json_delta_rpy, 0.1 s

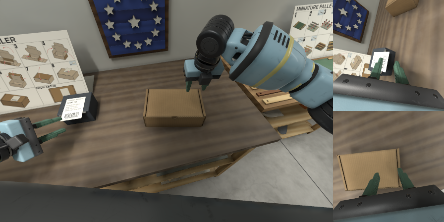R 574 -78 157, 22 4 -97, 19 -98 1, 50. L 400 385 115, 80 -29 -53, -59 -16 -80, 31. Base. Head 4 53. Camera 185 5 511, 60 4 -80, 7 -100 0

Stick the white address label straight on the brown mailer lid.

{"right": {"position": {"x": -17.2, "y": 14.4, "z": -5.7}, "rotation": {"roll": 0.1, "pitch": 0.7, "yaw": -1.6}}}
